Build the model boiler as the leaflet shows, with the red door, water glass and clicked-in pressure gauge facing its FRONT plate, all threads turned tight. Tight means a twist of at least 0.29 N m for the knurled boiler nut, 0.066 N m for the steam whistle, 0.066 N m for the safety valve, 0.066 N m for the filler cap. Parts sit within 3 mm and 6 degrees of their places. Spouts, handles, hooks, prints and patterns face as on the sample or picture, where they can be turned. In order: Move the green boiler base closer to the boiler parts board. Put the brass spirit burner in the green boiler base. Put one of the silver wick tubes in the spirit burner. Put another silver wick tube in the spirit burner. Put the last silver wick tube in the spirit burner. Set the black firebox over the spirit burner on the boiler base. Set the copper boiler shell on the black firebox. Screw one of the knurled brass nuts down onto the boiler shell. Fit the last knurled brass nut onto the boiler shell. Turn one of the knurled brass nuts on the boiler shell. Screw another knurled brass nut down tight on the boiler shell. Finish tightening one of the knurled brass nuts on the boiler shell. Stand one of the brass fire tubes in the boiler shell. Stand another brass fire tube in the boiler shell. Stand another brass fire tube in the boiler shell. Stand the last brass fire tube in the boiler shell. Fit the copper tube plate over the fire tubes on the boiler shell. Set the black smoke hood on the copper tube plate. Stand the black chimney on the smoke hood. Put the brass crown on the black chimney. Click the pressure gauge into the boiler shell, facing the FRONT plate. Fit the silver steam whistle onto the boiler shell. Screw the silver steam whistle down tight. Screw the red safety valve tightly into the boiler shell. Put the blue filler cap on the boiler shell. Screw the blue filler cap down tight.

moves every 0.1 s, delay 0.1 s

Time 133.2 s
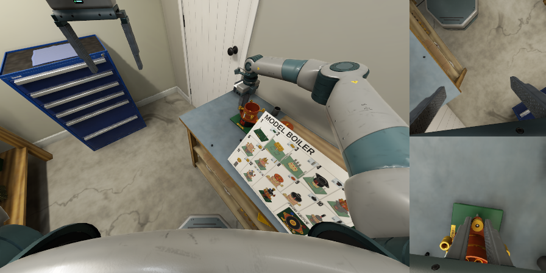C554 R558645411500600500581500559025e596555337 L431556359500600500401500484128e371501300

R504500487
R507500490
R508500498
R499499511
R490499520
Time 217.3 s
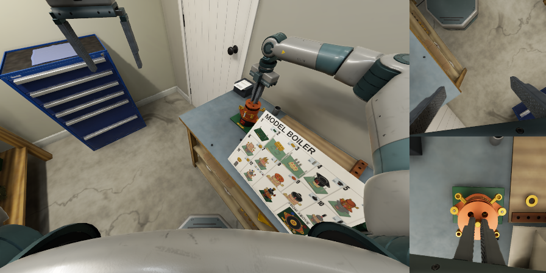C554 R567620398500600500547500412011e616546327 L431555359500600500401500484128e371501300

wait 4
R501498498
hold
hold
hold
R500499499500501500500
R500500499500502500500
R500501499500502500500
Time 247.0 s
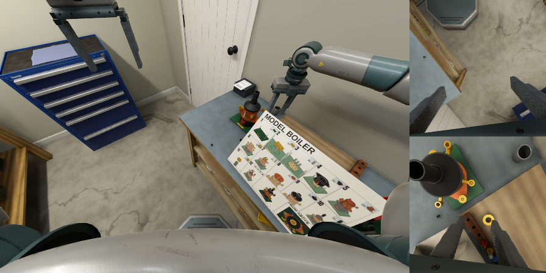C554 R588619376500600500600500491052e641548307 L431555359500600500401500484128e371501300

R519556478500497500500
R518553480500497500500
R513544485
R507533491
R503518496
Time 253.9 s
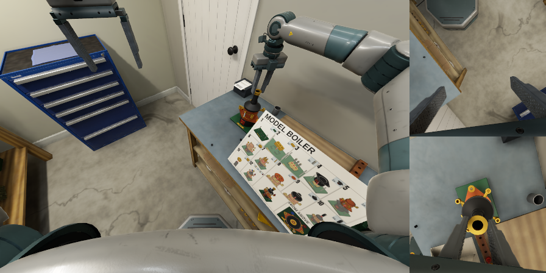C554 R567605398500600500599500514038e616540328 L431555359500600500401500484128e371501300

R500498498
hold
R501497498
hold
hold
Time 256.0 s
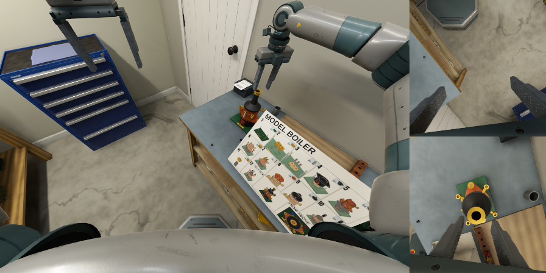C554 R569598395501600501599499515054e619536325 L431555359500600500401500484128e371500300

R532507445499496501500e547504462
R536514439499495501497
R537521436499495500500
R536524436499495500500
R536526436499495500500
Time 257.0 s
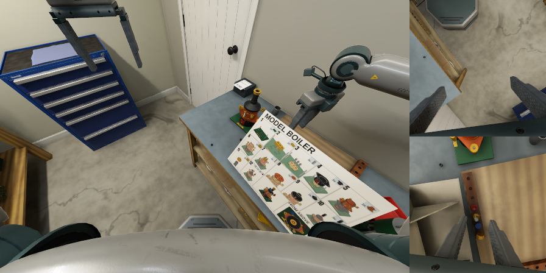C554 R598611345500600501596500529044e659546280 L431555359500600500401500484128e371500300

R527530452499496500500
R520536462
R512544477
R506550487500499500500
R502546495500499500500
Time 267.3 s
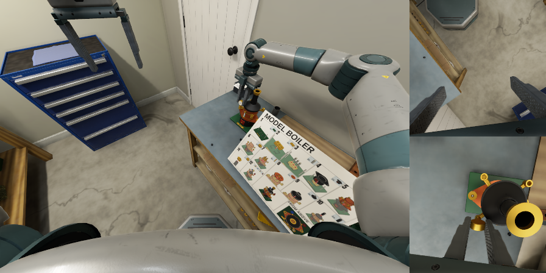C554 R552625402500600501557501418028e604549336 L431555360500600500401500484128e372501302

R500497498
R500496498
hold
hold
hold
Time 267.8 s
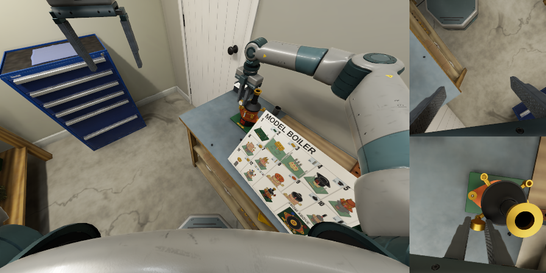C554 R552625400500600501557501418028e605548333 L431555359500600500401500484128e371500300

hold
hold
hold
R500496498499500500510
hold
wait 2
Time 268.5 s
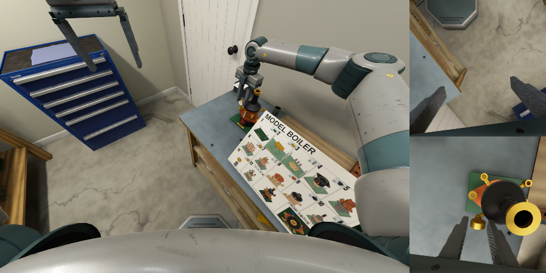C554 R552624400500600501557501418038e605548333 L431555359500600500401500484128e371500300

hold
hold
hold
hold
R500489499
R500478499
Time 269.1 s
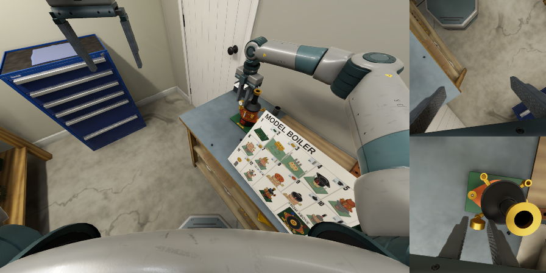C554 R552624400500600500557500418038e605548334 L431555359500600500401500484128e371500300

R500461499
R501450498
R504447495500499500500
R507454490
R514467480500498500500
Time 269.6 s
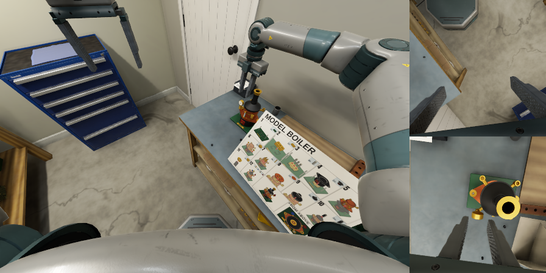C554 R552607400500600500558500418038e606540333 L431555359500600500401500484128e371500300

R521479472500497500497
R530491462500496500500
R535499455499496500500
R537507450499496500500e547504468
R537512450499495500496e546505465
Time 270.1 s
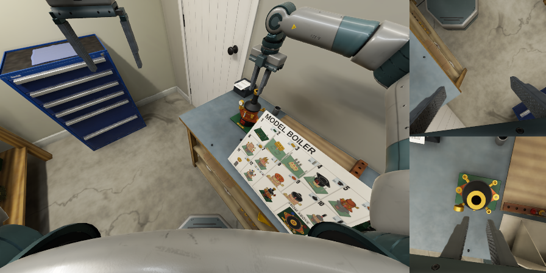C554 R561598389500600501561501421035e621535324 L431555359500600500401500484128e371500300

R537517450499495500500
R536521451499495500500
R535523452499495500500
R535524453499495500497
R535524453499496500500
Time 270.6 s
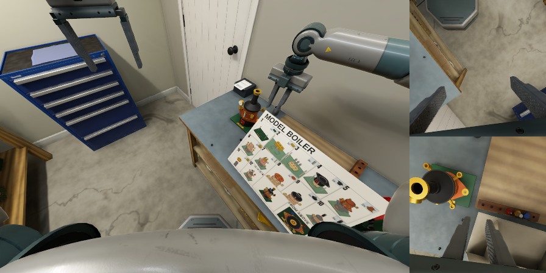C554 R579606365500600501567501426031e641539306 L431555359500600500401500484128e371501300

R535523453499496500500
R535524452499496500500
R534525454500495500497
R529530460500496500500
R523535468499497500500
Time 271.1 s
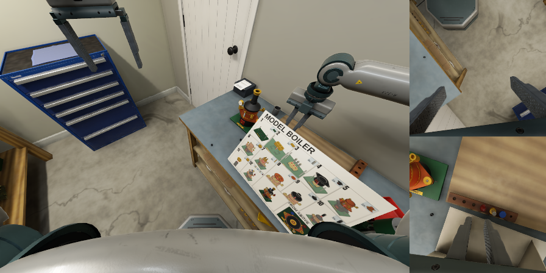C554 R595618344500600501572500431025e656546285 L431555359500600500401500484128e371501300

R515543479499498500500e508510483
R508548489
R502544495
R500533497
R499518498
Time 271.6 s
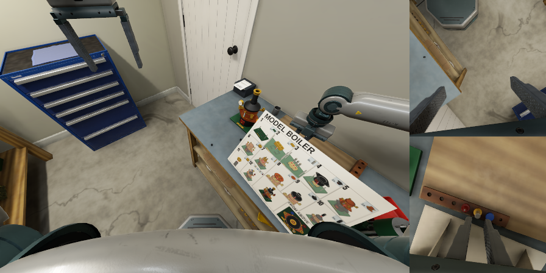C554 R602637335500600500575500434025e660552276 L431555360500600500401500484128e371501301

R500507499
hold
hold
hold
hold
R499499499
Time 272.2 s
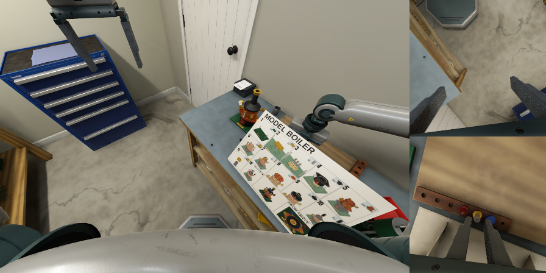C554 R602642335500600500575500433025e660554277 L431555359500600500401500484128e371501300

R498499499
hold
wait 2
R500506500
R500513500
R500519500
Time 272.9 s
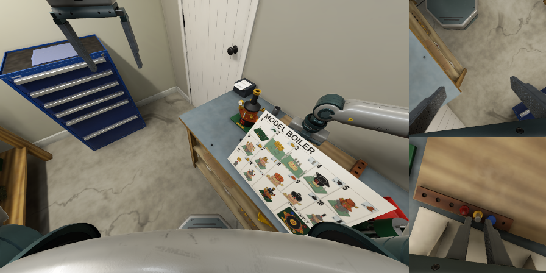C554 R602643335500600500575500433025e660554277 L431555359500600500401500484128e371501301

R499519499
R499518499
R500515499
R500510499
hold
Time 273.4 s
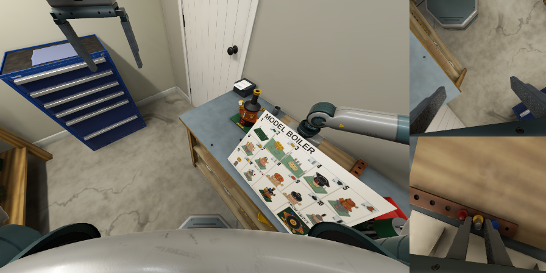C554 R602652335500600500575500433025e659557279 L431555359500600500401500484128e371501300

hold
R499498499500500500495
hold
hold
R500499499
hold
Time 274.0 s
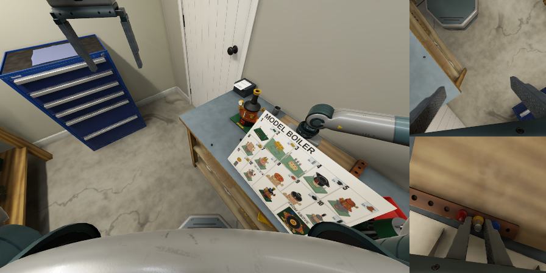C554 R602653335500600500575500433025e659557279 L431555359500600500401500484128e371501301

R500499499500500500495
hold
R499499499500500500495
hold
hold
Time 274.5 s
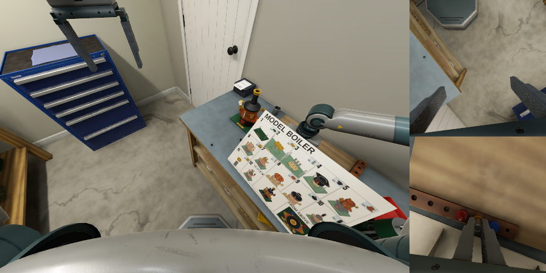C554 R602653335500600500575500433013e659557279 L431555359500600500401500484128e371501301

hold
R500499499501500500496
hold
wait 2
R500489499
R500477499
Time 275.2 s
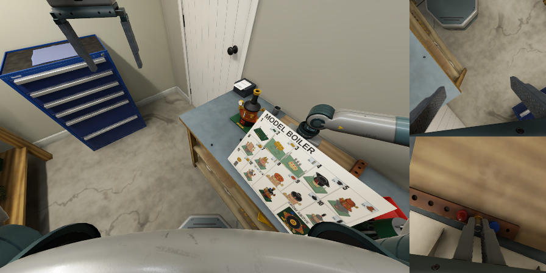C554 R602653335500600500575500433013e659557278 L431555359500600500401500484128e371501301

R499460500
R499447499e501482498
R498440500499499500500
R496441503499497500500
R491451509499493500500
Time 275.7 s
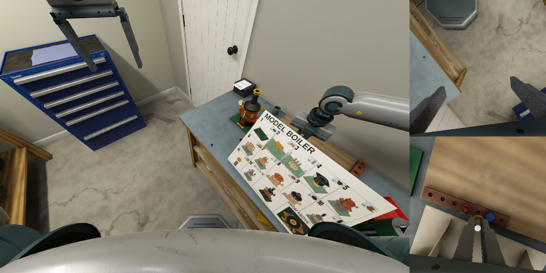C554 R602632336500600500575501434013e660551276 L431555359500600500401500484128e371500301

R485463517500489499500
R478475526500485499500
R473482533500481500500
R470485536500478500500e476489543
R469485537501478500500e474490543
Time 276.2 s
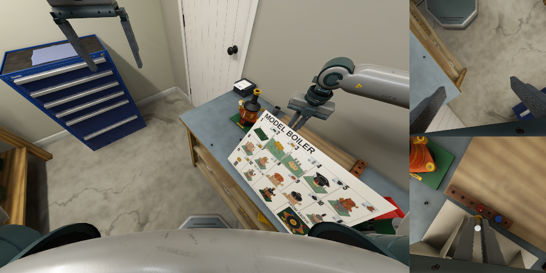C554 R593618346500600499588500452013e656546286 L431555360500600500401500484128e371500301

R469485537501478500500e472492542
R469485537501478500500e471494540
R469487536501477500500e468493539
R469485537501477500500
R469484537501477500500
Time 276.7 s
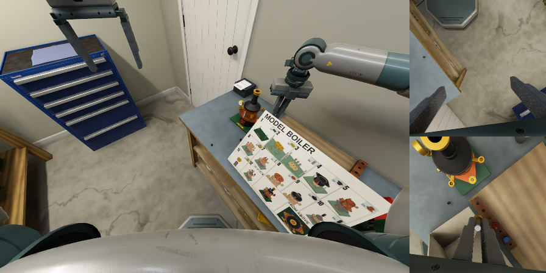C554 R579612364500600500599500486013e643542304 L431555359500600500401500484128e371500300

R470485536501478500500
R473491533501480500500
R477500527500483500500
R484515520500488500500
R489527513501492500500
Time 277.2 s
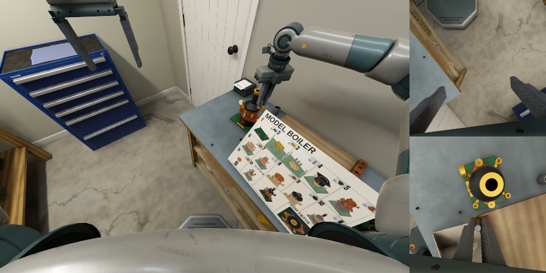C554 R567608379500600499598500518013e629539318 L431554359500600500401500484128e371500300

R495532506
R499529501
R500518499
R500508498
hold
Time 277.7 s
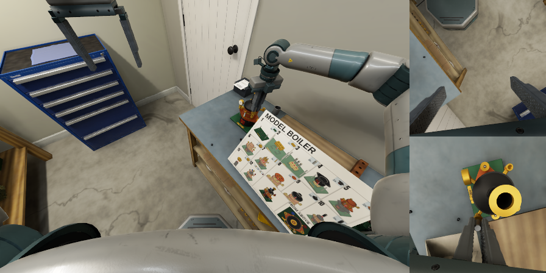C554 R565620382500600500597500523013e625546322 L431554359500600500401500484128e371500300

R500499499
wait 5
R501499499
hold
hold
hold
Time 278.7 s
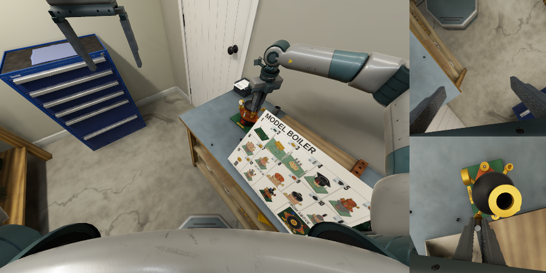C554 R565621382500600500597500523013e625546321 L431554359500600500401500484128e371500300

R500500498
R500502498
R500506499
R500508499
R500506499
hold
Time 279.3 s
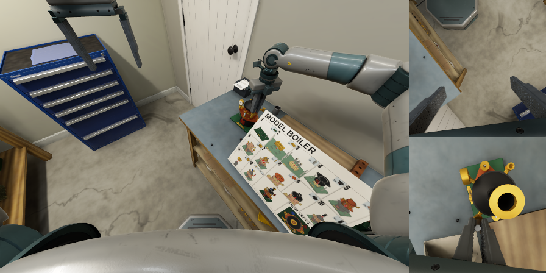C554 R565623382500600500597500523013e625547322 L431554359500600500401500484128e371500300

hold
R500500498500522500490
R500501498500540500510e498500502
R500501498500537500503
R500499499
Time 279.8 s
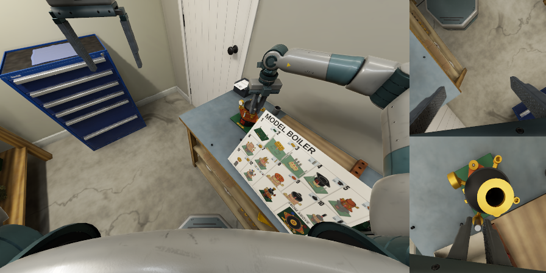C554 R565625382500600500600500493023e625549321 L431555359500600500401500484128e371501300

hold
R500498500500501500500
R503498505
R505499510
R501499509
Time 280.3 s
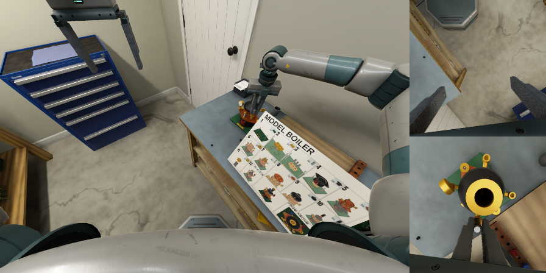C554 R566625383500600500599500483016e625549322 L431556359500600500401500484128e371501300

R497499503
R494499490
R494499479
R495499479
hold
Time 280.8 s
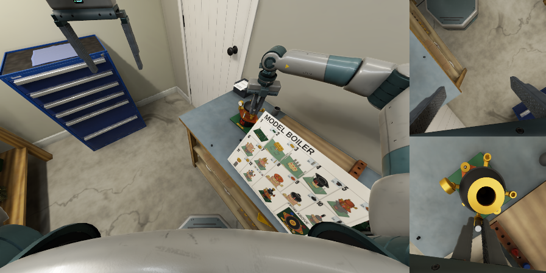C554 R564625381501600500599500483016e625549322 L431556359500600500401500484128e371501300

R501499495
R504499499
R507499509
R507499519
R506499518
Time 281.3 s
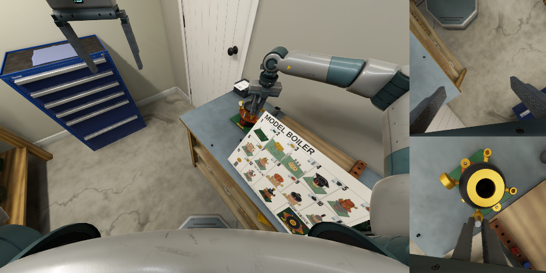C554 R565625381500600500599500483016e627549321 L431556359500600500401500484128e371501300

R503499510
R499499503
R496499499
R494499488
R494499479
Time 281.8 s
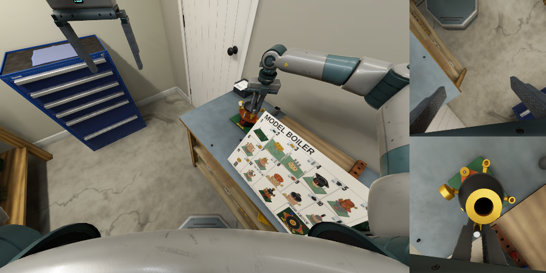C554 R565625385500600500599500483016e624549323 L431556359500600500401500484128e371501300

R495499480e506497496 Le503501503
R497498488
R501498495
R504498499
R507499510
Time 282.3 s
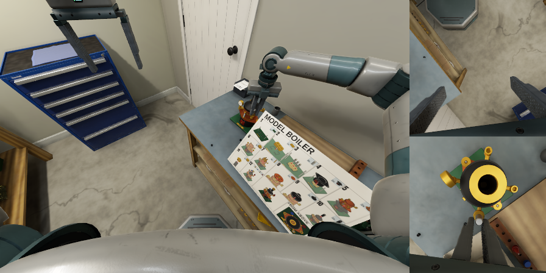C554 R564625379500600500599500483015e626548321 L431555359500600500401500484128e371501300

R507499519
R506499518
R503499510
R499499503
R496499499
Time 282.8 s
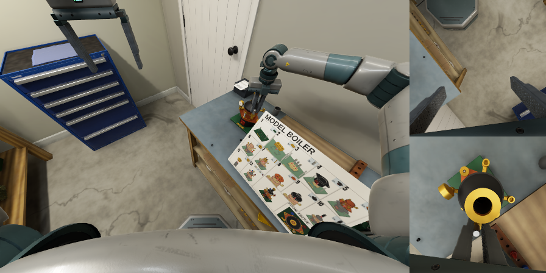C554 R566625384500600500599500483016e624548322 L431556359500600500401500484128e371501300

R494499489
R494499479
R495499480
R497498487
R501498494
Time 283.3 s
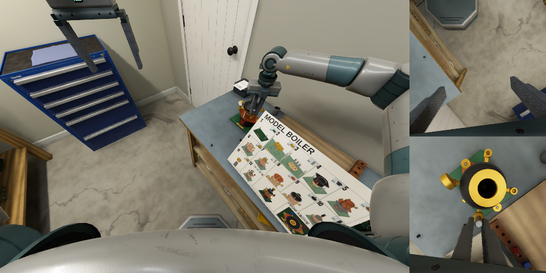C554 R564625380501600501599499483016e626548321 L431556359500600500401500484128e371501300

R504499499
R507499510
R507499519
R506499518
R503499510
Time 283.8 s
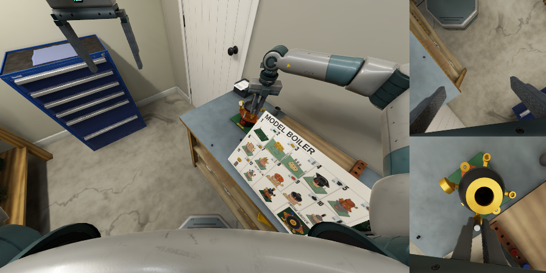C554 R566625382500600500599500483016e626549322 L431556359500600500401500484128e371501300

R499499503
R496499499
R494499491
R495499483
R495499483
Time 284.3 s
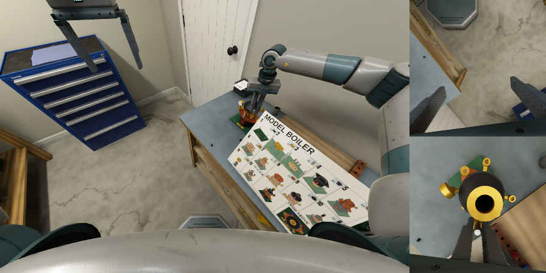C554 R565625383500600500599500483016e624549323 L431556359500600500401500484128e371501300

hold
R498499496
hold
hold
R498500497
R498501495
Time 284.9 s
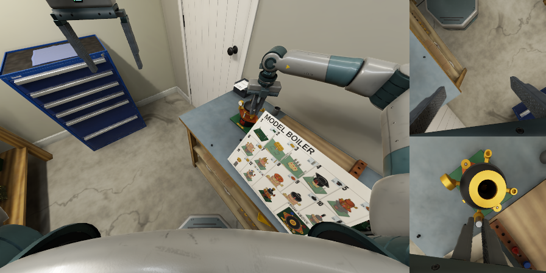C554 R564625380501600500599499483016e625549321 L431556359500600500401500484128e371501300

R500501494
R503501497
R506500508
R507499518
R505499517
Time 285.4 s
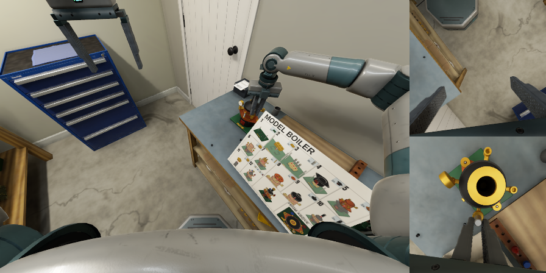C554 R565625380500600500599500483016e626549321 L431556359500600500401500484128e371501300

R503499510
R499500504
R496499500
R494499488e500497500 Le502501501
R494499478
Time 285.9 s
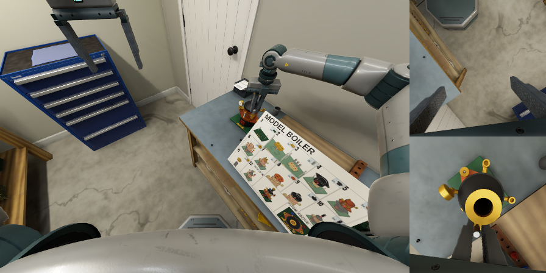C554 R566625385500600500599500483015e624549323 L431556359500600500401500484128e371501300

R494499479
R497498488
R501499495
R504499499
R506499510
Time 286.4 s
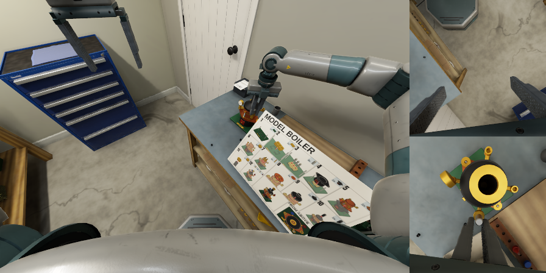C554 R564625379500600500599500483015e626548321 L431555359500600500401500484128e371500300

R507499519
R506499518
R503499510
R499499504
R496499500
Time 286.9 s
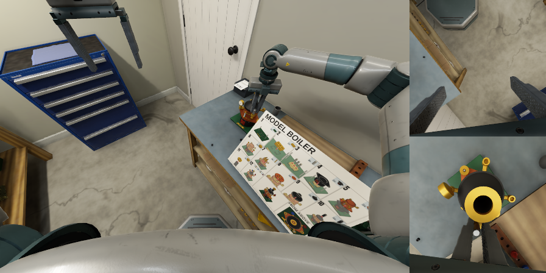C554 R566625384500600500599500483016e624548322 L431555359500600500401500484128e371500300

R494499491
R495499483500499500500
R497498486500491500500
R500498495500485500500
R502498501500487500500
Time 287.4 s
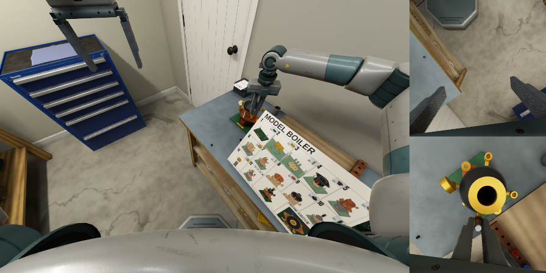C554 R564625382500600500599500484015e625548322 L431555359500600500401500484128e371500300

R501499502
hold
R500500499500499500484
hold
hold
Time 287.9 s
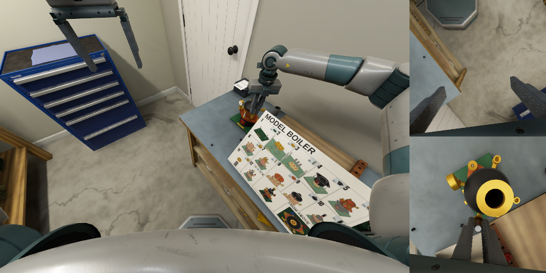C554 R565625382500600500600500498015e625548322 L431555359500600500401500484128e371500300

hold
R500499499500504500500
R500499499500522500500
R500499499500539500500
R500499499500535500500e498498501
